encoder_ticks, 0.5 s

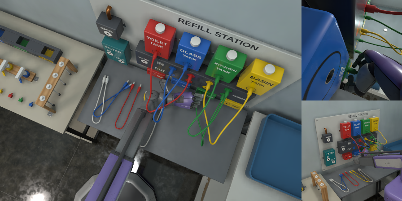R joints 10 66 207 -104 -74 134, 737 -326 889, 34 -80 -49, -14 -56 82, 7, tips 15 28 105, 18 67 105, 7 33 77, -8 28 69, -17 30 62. Torso joints 667. Base. Camera 377 -173 2017, 25 6 -97, 23 -97 -1
2159,2803,207,863,1209,3575,7,15,28,105,18,67,105,7,33,77,-8,28,69,-17,30,62,667,0,0,2048

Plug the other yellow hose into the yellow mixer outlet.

2137,2808,193,874,1190,3566,7,17,28,104,18,67,105,6,35,85,-8,31,77,-17,32,70,667,0,0,2048
